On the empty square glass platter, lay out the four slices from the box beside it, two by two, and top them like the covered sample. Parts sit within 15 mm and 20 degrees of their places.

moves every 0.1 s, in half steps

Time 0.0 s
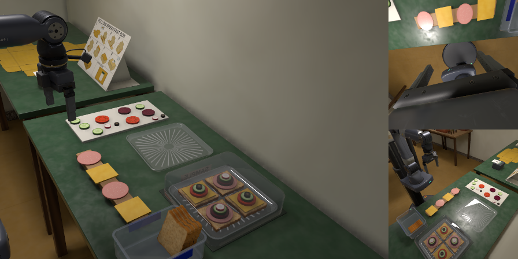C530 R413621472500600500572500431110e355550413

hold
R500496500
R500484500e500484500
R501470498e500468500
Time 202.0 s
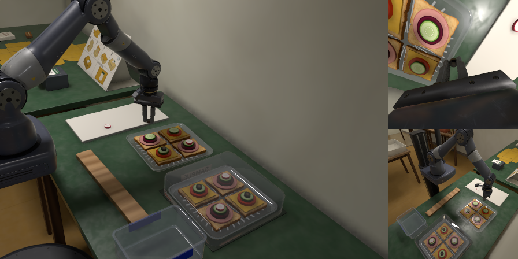C530 R466683574499600500402499521019e424562533

R608490475
R601494478
R584500480
R559508484
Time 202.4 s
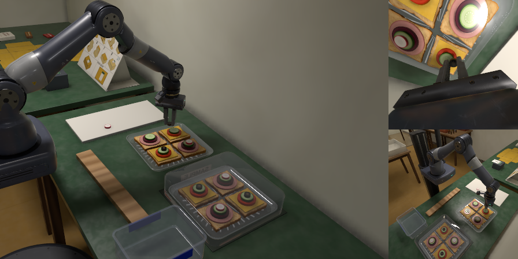C530 R486683569499600500402499521019e434570528

R533518489
R515524496501500498512
R506518499
hold
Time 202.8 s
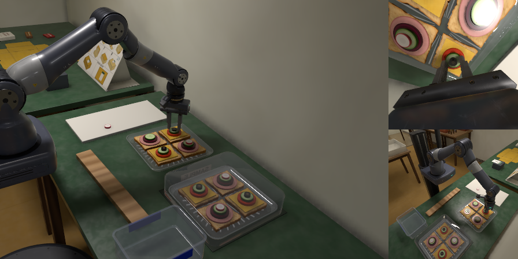C530 R489687569500600500402500521031e438575528

hold
R500498497
hold
hold
R498498499
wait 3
R491482498
R477468501500500500507
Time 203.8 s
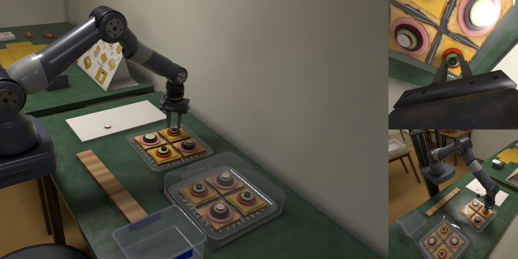C530 R488685569500600500402500521031e437574528

R445470504
R415482507
R396492510
R396498510
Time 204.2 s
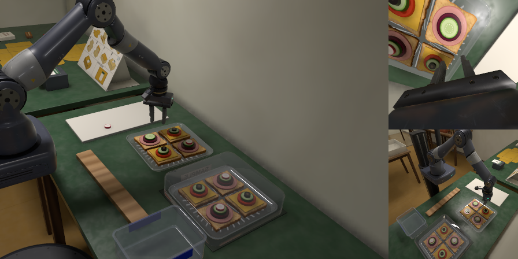C530 R470682571500600500402500521038e428563529

R397502508
R394504509
R392506507
R392508507
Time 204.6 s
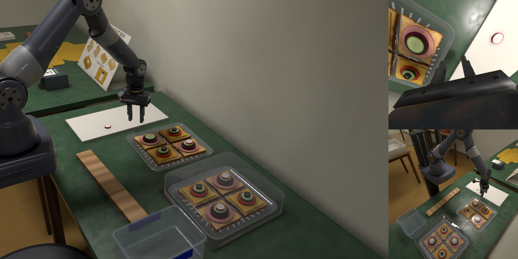C530 R447683573500600500402500521038e418557533

R397508508
R397510508
R407508508
R416506505
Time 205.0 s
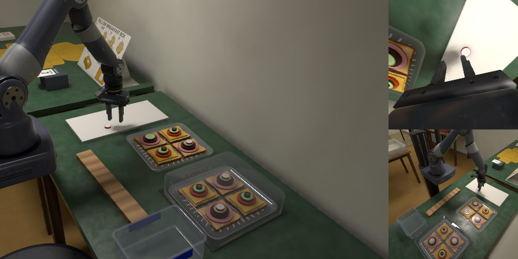C530 R426685575500600500402500521038e407553538

R440504503
R463502503
R483500500
hold
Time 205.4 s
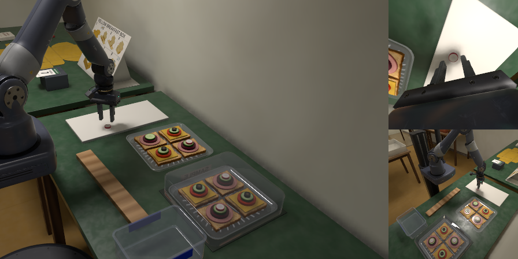C530 R419686576500600500402500521038e402553540

hold
R501516498
R501534498
R500538500
R500530500
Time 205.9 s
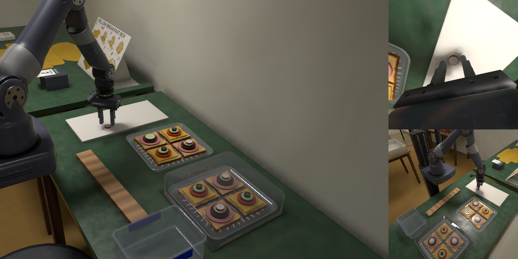C530 R419691576500600500402500521038e404557543

R500518497
hold
hold
R500498497500500500487
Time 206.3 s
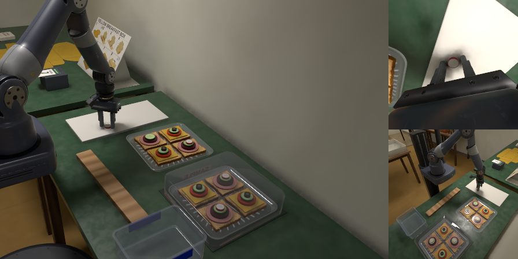C530 R419694576500600500402500521038e404559544

hold
hold
hold
R500498497500500500497
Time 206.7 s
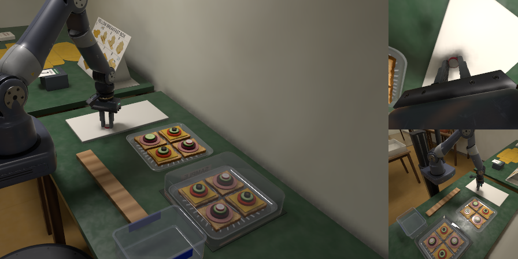C530 R419694576500600500402500521022e404559544

hold
R500496497
R500484497
R501470498
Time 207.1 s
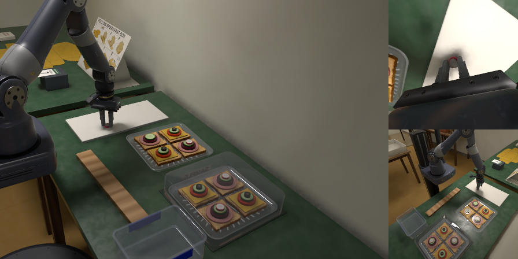C530 R419692576500600500402500521022e404558543

R501466498
R500472497500500500503
R498482499
hold
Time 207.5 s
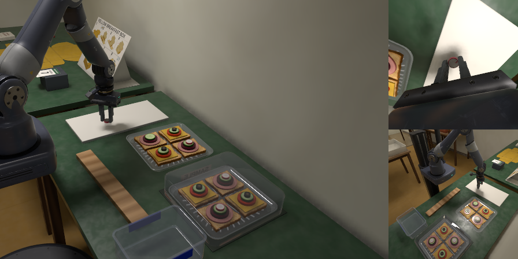C530 R419687576500600500402500521025e402554540

R501498498500500500497
hold
hold
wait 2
R514496491
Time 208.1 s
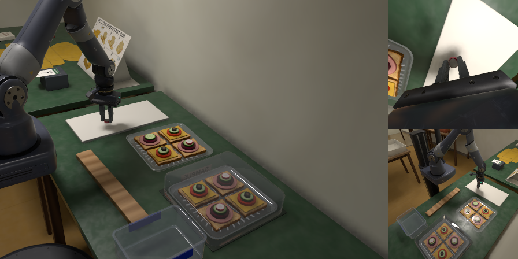C530 R419687576500600500402500521022e403554540

R534494481
R563490469500500500503
R581488461
R591488455
